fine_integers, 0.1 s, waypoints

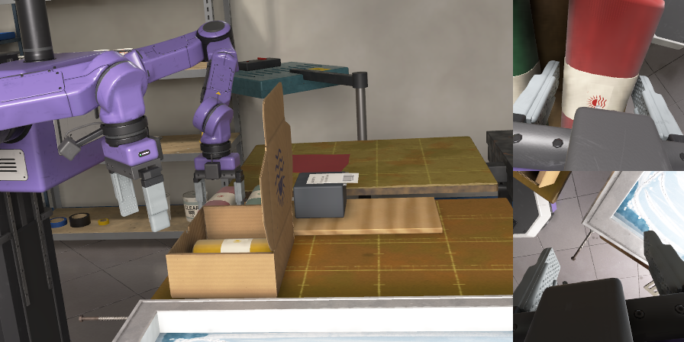R 447 -355 196, 5 8 -100, 81 -59 -1, 94. L 376 139 39, 0 0 -100, -100 -6 0, 81. Base. Camera 948 -1259 527, -31 91 -26, 95 30 -8
44656,-35482,19624,-27547,-14061,-1179,9400,37563,13913,3929,22792,-21548,-11,8141,0,0,0

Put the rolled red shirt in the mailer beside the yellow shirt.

44642,-35490,19634,-27547,-14061,-1180,9400,37542,13917,3928,22895,-21442,16,5176,4,0,0
